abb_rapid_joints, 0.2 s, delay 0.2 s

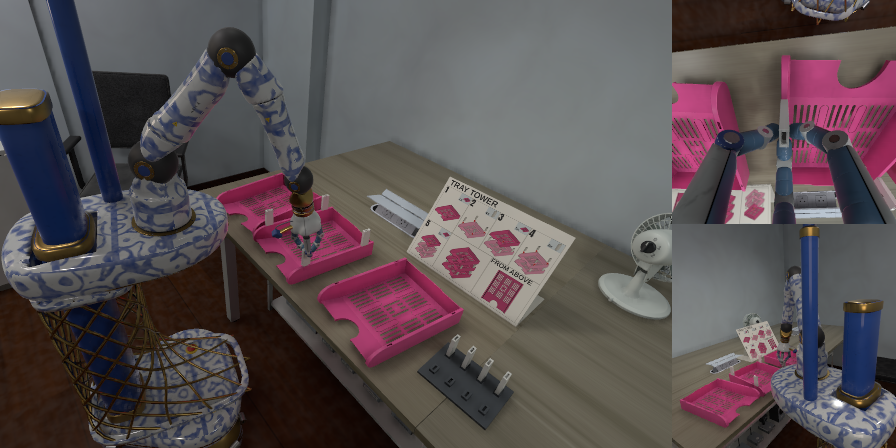R joints 29 31 5 128 16 12 -109, 430 -140 116, 19 3 -98, 36 93 9, 7, tips 0 -12 146, 11 7 146, -8 5 145. Torso joints 573. Base. Camera 47 -951 822, 41 72 -56, 89 -44 10
MoveAbsJ [28.6,31.4,4.7,127.8,16.5,12.2,-109.3], vmax, fine, tool0;
g_MoveTo 7.3;
Set_thumb [0.0,-12.4,145.7];
Set_index [11.1,6.5,145.8];
Set_middle [-8.2,5.0,144.5];
Set_torso [572.6];
Set_base [0.0,0.0,0.0];

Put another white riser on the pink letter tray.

MoveAbsJ [29.0,32.8,5.2,127.7,16.5,11.0,-109.5], vmax, fine, tool0;
g_MoveTo 0.0;
Set_thumb [0.0,-6.1,142.5];
Set_index [5.5,1.1,142.7];
Set_middle [-4.7,3.5,143.5];
Set_base [0.0,0.2,0.0];
